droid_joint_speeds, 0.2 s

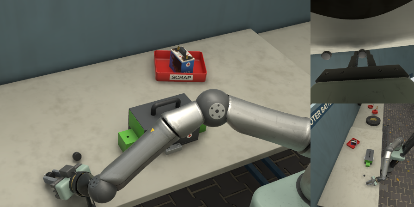R joints -55 69 32 67 -119 56 -61, 430 708 862, 81 40 -43, -45 90 1, 24. Torso joints 494. Camera -519 916 1918, 68 -39 -63, -45 -89 6

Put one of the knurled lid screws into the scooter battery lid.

[0.15, -0.21, 0.17, 0.14, 0.35, -0.01, 0.02, 1.00, 0.000]
